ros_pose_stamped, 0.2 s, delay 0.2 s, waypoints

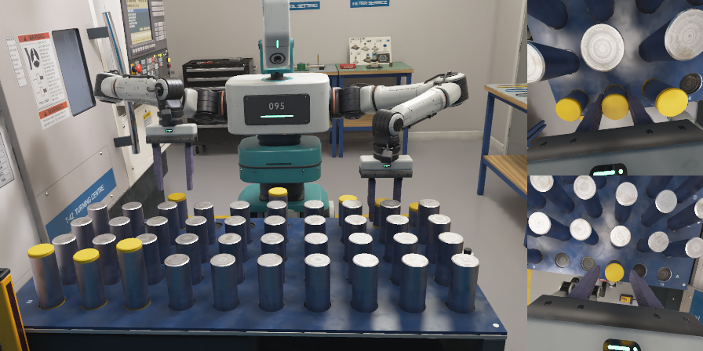R 419 -267 123, 17 0 -99, 0 -100 0, 70. L 415 292 26, -1 0 -100, 0 -100 0, 50. Camera 1624 85 579, -94 -9 -34, -8 100 -4
right_pose: {position: {x: 0.4193, y: -0.2673, z: 0.1227}, orientation: {x: -0.996, y: 0.000, z: -0.086, w: 0.001}}
right_gripper: {position: 0.0696}
left_pose: {position: {x: 0.4151, y: 0.2923, z: 0.0260}, orientation: {x: 1.000, y: 0.001, z: -0.003, w: 0.002}}
left_gripper: {position: 0.0497}

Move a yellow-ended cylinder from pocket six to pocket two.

right_pose: {position: {x: 0.4186, y: -0.2670, z: 0.1220}, orientation: {x: -0.996, y: 0.000, z: -0.086, w: 0.001}}
left_pose: {position: {x: 0.4158, y: 0.2922, z: 0.0270}, orientation: {x: 1.000, y: -0.001, z: 0.000, w: 0.002}}
left_gripper: {position: 0.0358}
